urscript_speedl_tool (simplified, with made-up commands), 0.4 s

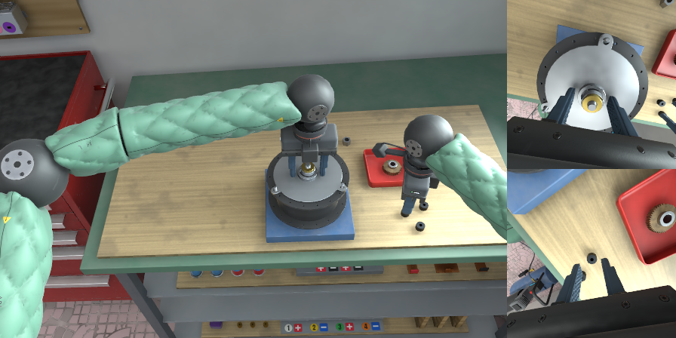R 279 861 588, 0 100 0, 29 0 96, 33. L 55 777 625, -1 100 0, 100 1 -1, 53. Camera 930, -6 77 63, 100 8 0

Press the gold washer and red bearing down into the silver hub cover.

right: speedl(in_tool([0.000, 0.000, 0.000, 0.00, 0.00, 0.00]), a=5)
right: rq_move(179)
left: speedl(in_tool([0.000, 0.001, -0.013, -0.03, 0.00, 0.00]), a=5)
left: rq_move(131)
